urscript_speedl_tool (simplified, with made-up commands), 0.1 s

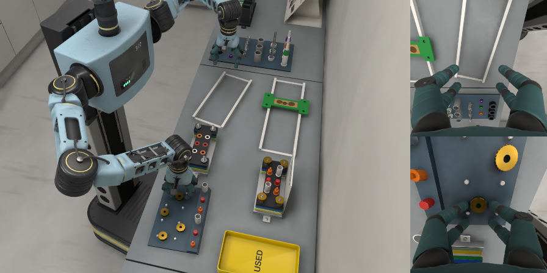R -77 1092 713, 0 100 0, -99 0 14, 34, tips 19 -25 131, 19 25 131, -19 25 131, -19 -25 131. L 90 944 1228, 0 100 0, -97 0 22, 67, tips 19 41 131, 19 -41 131, -19 -41 131, -19 41 131. Base. Camera 1115, 0 75 66, 100 -1 0

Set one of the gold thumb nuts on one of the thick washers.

right: speedl(in_tool([0.000, 0.000, 0.000, 0.00, 0.00, 0.00]), a=5)
right: rq_move(189)
right: set_thumb([0.000, 0.050, 0.002])
right: set_index([0.000, -0.057, 0.000])
right: set_middle([0.000, -0.050, 0.000])
right: set_ring([0.000, 0.047, -0.002])
left: speedl(in_tool([0.000, 0.000, 0.000, 0.00, 0.00, 0.00]), a=5)
left: rq_move(101)
left: set_thumb([0.000, 0.000, 0.000])
left: set_index([0.000, 0.000, 0.000])
left: set_middle([0.000, 0.000, 0.000])
left: set_ring([0.000, 0.000, 0.000])
set_base([0.000, 0.000, 0.00])
